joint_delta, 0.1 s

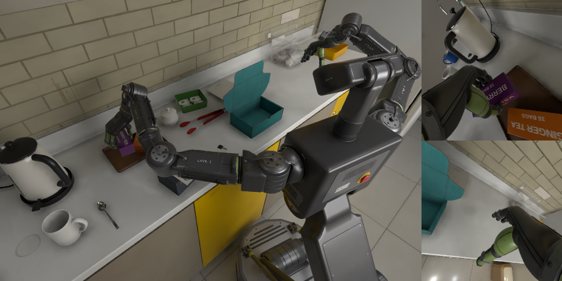R joints 114 63 -73 109 -94 97 -135, 449 -286 250, 0 0 -100, 100 0 0, 96, tips 15 -12 123, 21 106 124, 4 106 125, -13 107 122, -28 104 102. L joints 89 60 -72 63 42 -107 87, 506 599 102, 0 1 -100, 11 -99 -1, 50, tips 16 -12 125, 21 -77 125, 4 -77 126, -13 -77 122, -28 -76 109. Torso joints 369. Base. Camera -271 534 747, 66 -28 -69, -41 -91 -3

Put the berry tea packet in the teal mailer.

R499500500499500500500500 L495535513617520483477485t499487499i500506499m500504499r500501500l500500500 B500500500
